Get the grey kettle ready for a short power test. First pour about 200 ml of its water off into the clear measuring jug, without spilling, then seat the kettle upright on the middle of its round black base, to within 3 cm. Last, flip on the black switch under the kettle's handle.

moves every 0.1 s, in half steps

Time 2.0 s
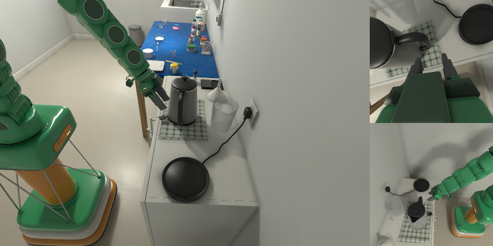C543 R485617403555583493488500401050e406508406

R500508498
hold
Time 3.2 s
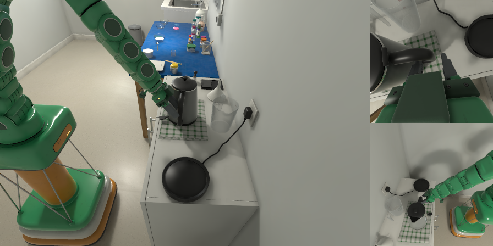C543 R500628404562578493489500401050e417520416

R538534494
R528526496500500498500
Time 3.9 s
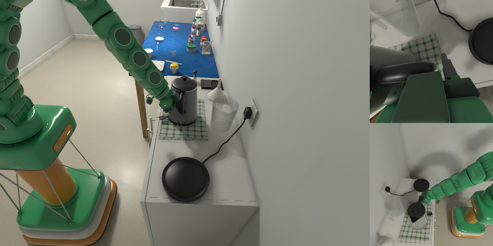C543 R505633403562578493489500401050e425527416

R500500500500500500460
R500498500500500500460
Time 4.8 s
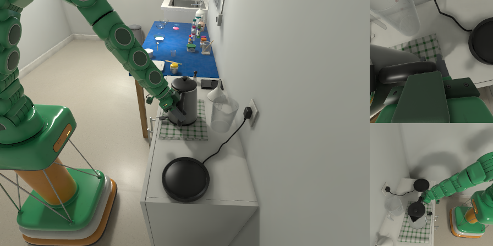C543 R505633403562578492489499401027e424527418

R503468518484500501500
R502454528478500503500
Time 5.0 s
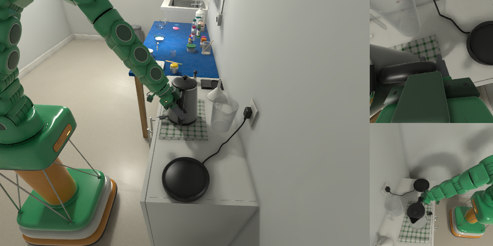C543 R505631404562578488489494401027e423526422

R502448534474500503500
R502442536472500502500
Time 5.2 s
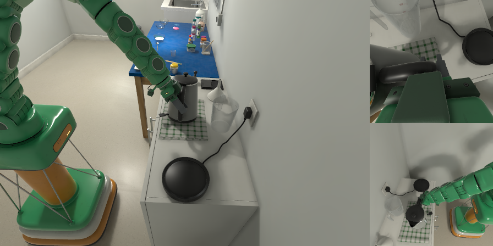C543 R506625408561576478489482402027e419525429

R502432536476498503500
R504428532482498501500
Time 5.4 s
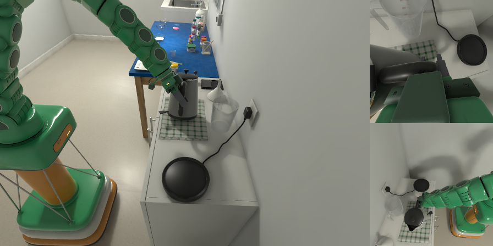C543 R506618412560574469489469405028e416524436

R503440522494500500500e488466497
R501452514e495466484
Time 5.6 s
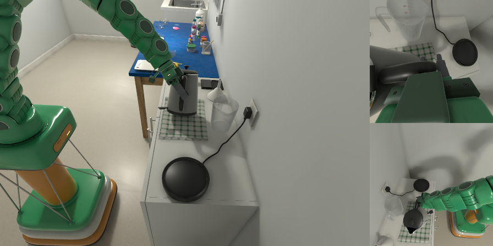C543 R507612414559572465489463408027e415521438

R498472506e497476480
R498486504e499488484
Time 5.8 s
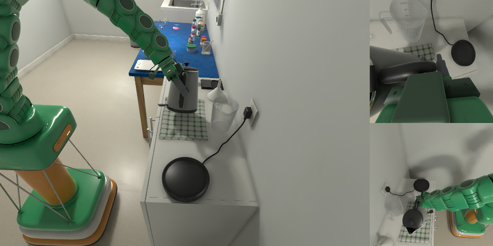C543 R507609415559572465489464407027e414519437

Re503494488
hold
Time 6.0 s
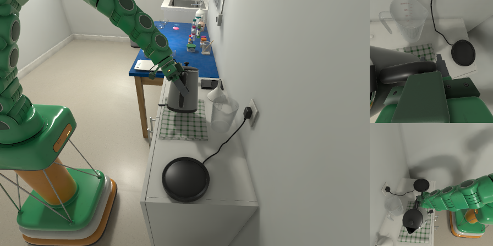C543 R507609415559572465489464408027e414520437

R498492502
R498486502506500500500
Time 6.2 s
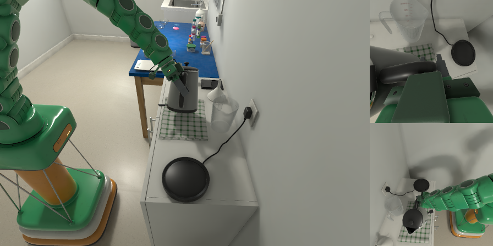C543 R507609415559572465489464407027e414520437

R498478500504500500500
R500466494496500500500
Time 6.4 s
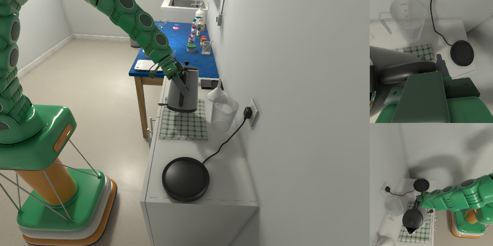C543 R507608414559572464490462408027e414519437

R503452486488502501500
R512440473482504503500
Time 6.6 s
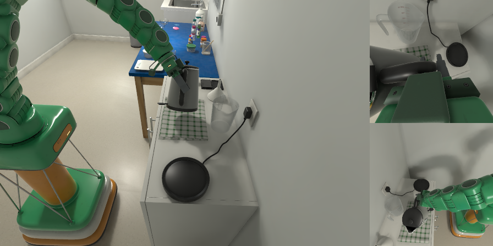C543 R507603412558570458489455411027e413518438

R520430459478506503500e516486493
R529428442476508503500e529492488
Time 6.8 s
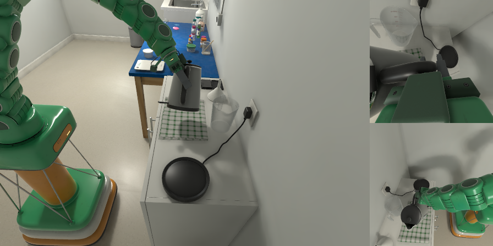C543 R508598410556567452489448415027e415517439

R534434428476510503500e539498480
R540438422476512503500e552502473
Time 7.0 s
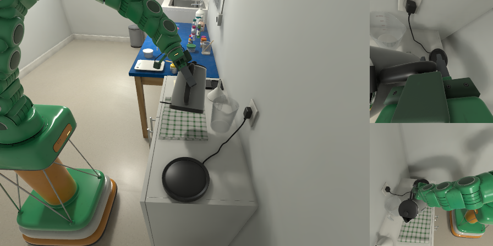C543 R513590401552560440486436424027e419518438

R545446416476514505500e562508465
R551454417478512505500e572518462
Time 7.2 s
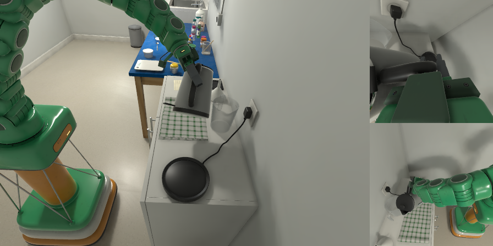C543 R516585394549556433484430431027e425519435

R555462415478514505500e578528460
R561468419476514507500e586538459
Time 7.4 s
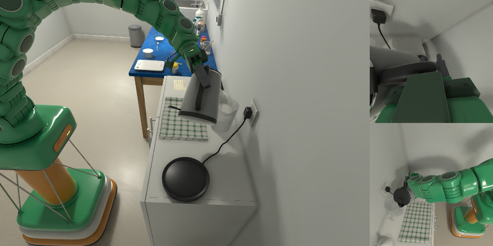C543 R522581385543550425483423438027e433523431

R564480429475512509500e590550461
R559494449480510507500e582560470
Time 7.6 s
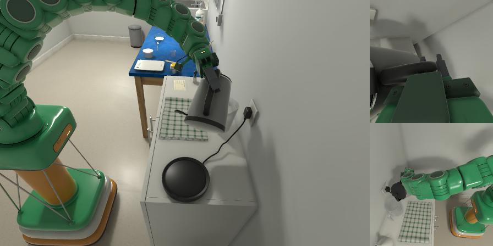C543 R531578375536542417482416450027e443528426

R550508473484508505500e569564484
R532510496490504503500e546548497
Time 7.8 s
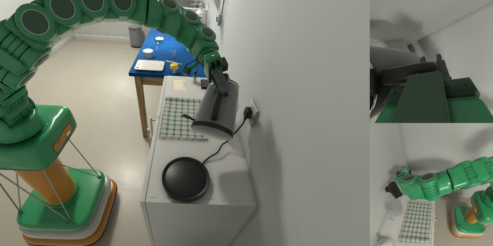C543 R536580371532537413482412456027e451536424

R516510507e522528505
R506502508500500500500e508510506
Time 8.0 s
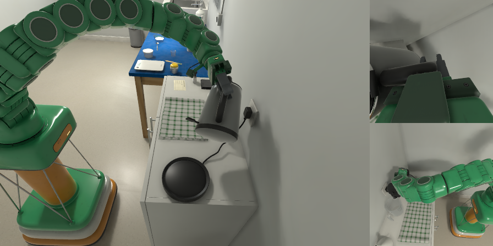C543 R538581372531536412482411458027e453539424

Re504504506
hold
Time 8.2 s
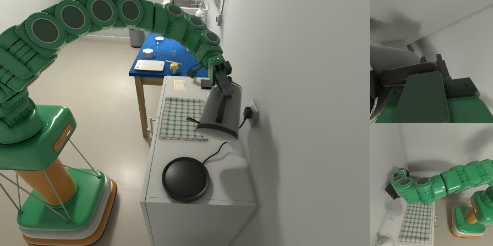C543 R539582372531536412483411458027e454539424

R498494500498500500500
hold
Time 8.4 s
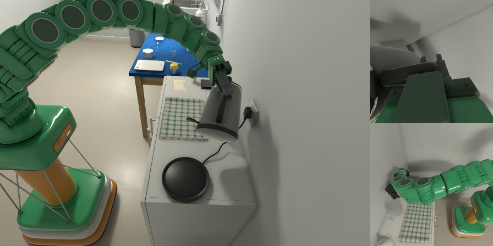C543 R538581372531535412483411458027e454540424

hold
hold
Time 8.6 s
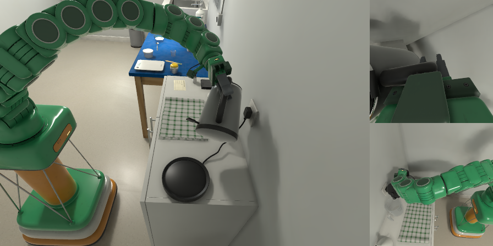C543 R538582372530535411483411459027e454540424

hold
hold
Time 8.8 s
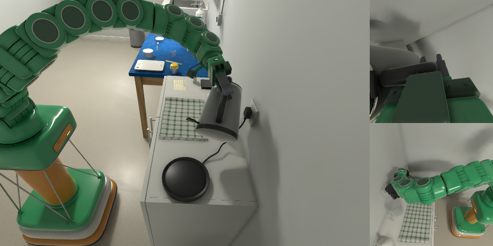C543 R538581372531535411483411459027e454540424

hold
hold
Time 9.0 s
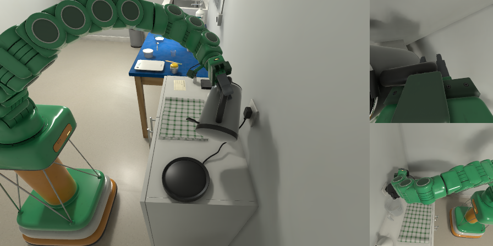C543 R538582372531535411483411459027e454540424

hold
hold
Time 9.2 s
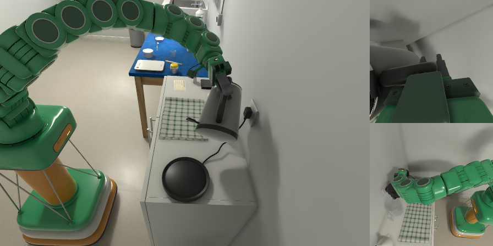C543 R538582372531535411483411459027e454540424

hold
hold
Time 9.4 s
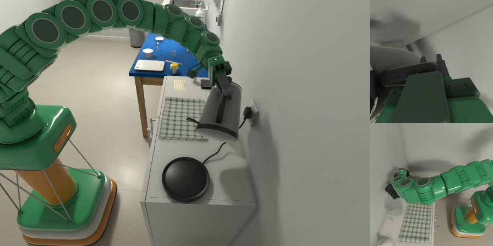C543 R538581372531535411483411459027e454540424

hold
hold
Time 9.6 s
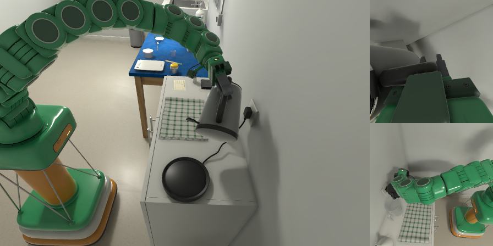C543 R538582372531535411483411459027e454540424

hold
R500490504496500500500
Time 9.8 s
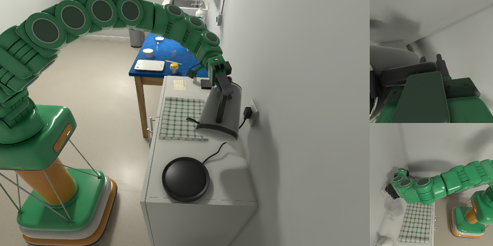C543 R538581372531535411483411459027e454540424

R502486508492500502500
R505480514488500505500
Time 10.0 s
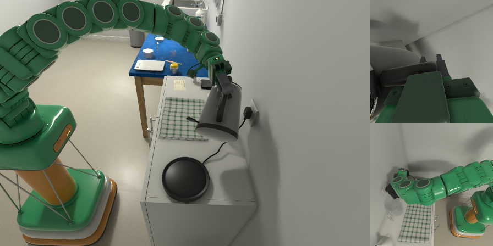C543 R539581373530532410484409462027e454541425

R509476519484498507500
R511470525480500507500
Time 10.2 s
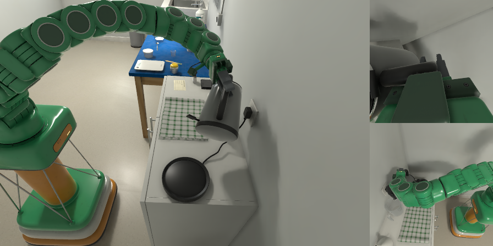C543 R539579374530530409486407465027e455544426

R511468527478500507500
R512472529475500509500
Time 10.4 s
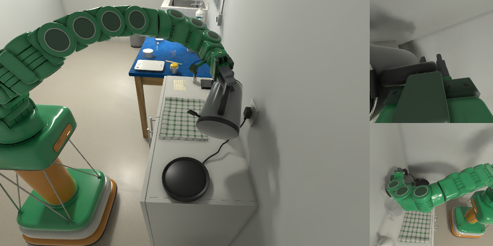C543 R541576378529522407490404475027e457548428

R512474531475500509500
R514474533478498507500
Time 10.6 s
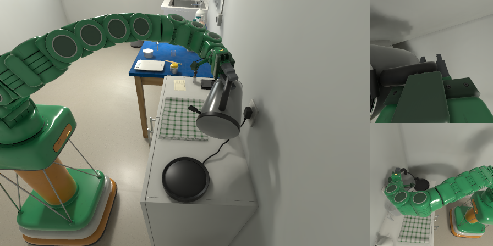C543 R542573381528514405493402484027e459553430

R513482527480500507500
R509482519486500505500
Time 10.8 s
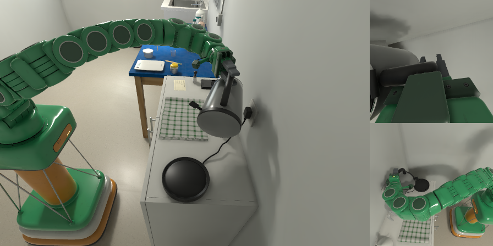C543 R543572384527508404496400491027e461558432

R507484514490498503500
R504490508
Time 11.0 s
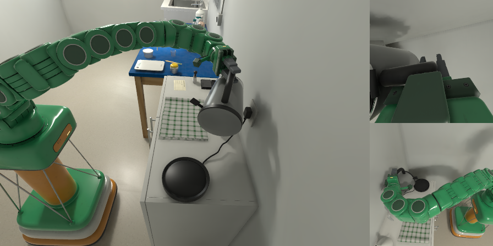C543 R544570386528505404497400494027e461559433

hold
R498496500496500502500
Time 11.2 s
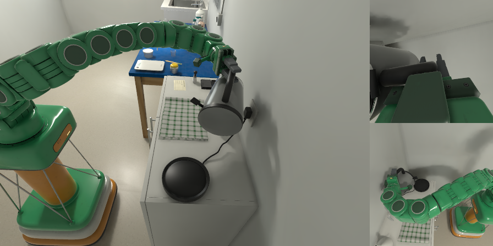C543 R544570386528505404497400494027e461559433

hold
hold
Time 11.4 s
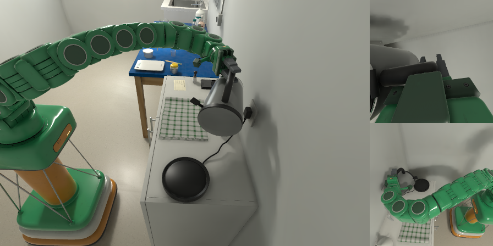C543 R544570386528504404498400495027e461560433

R500494502
hold
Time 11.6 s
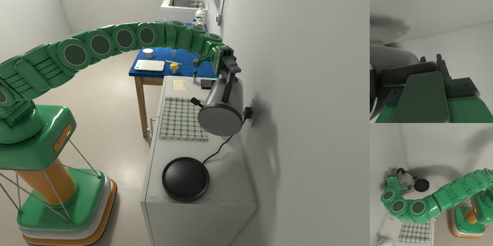C543 R544570386528504404498400495027e461559433

R500494500496500502500
hold
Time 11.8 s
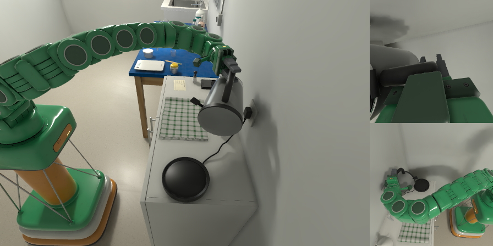C543 R544570386528504404498400495027e461560434

hold
hold
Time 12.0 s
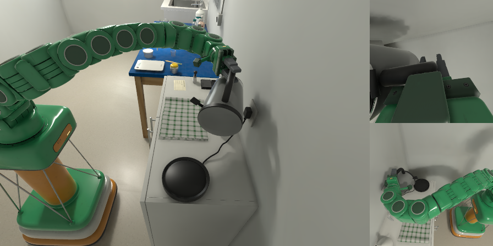C543 R544570386528504404498400495027e461560434

hold
hold
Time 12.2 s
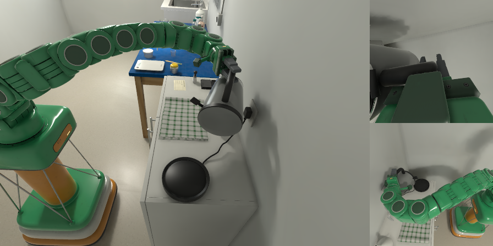C543 R544570386528504404498400495027e461560434

hold
hold
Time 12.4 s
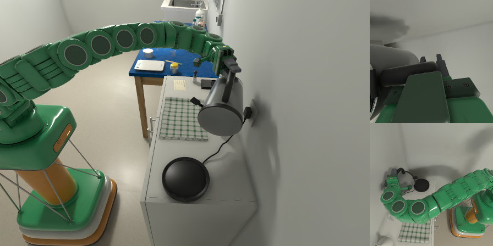C543 R544570386528504404498400495027e461560434

hold
hold
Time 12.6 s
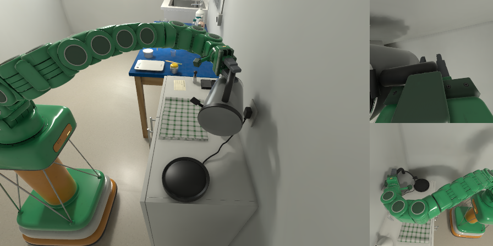C543 R544570386528504404498400495027e461560434

hold
hold
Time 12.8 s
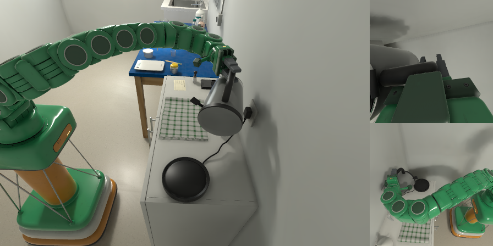C543 R544570386528504404498400495027e461560434

hold
hold
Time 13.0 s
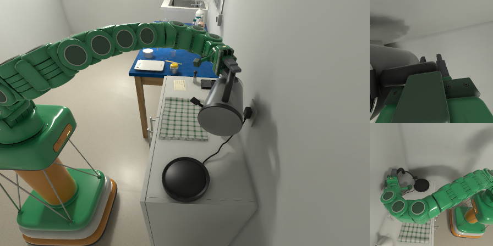C543 R544570386528504404498400495027e461560434

hold
hold
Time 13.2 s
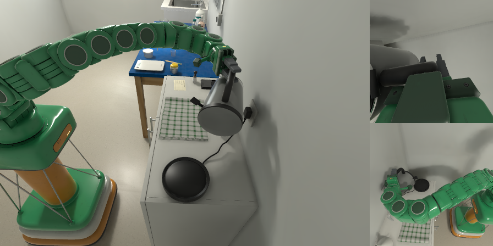C543 R544570386528504404498400495027e461560434

hold
hold
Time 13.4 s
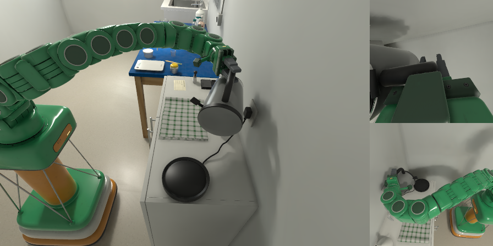C543 R544570386528504404498400495027e461560434

hold
hold
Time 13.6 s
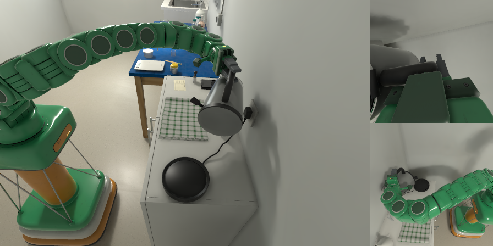C543 R544570386528504404498400495027e461560434

hold
hold
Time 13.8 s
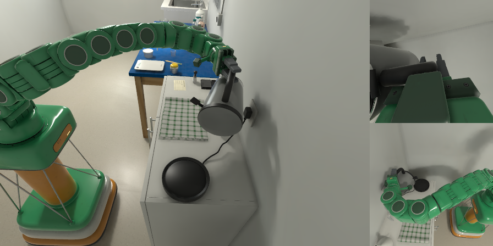C543 R544570386528504404498400495027e461560434

hold
hold
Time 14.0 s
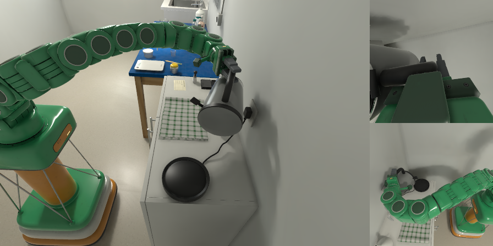C543 R544570386528504404498400495027e461560434

hold
R496498494500500500500
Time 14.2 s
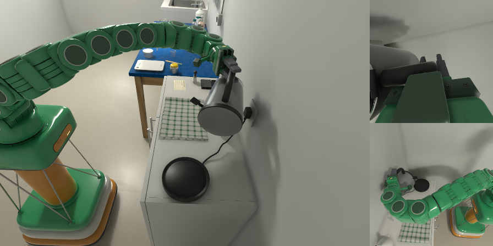C543 R544570386528504404498400495027e461560434

R493502486504500496500
R487508475512500495500
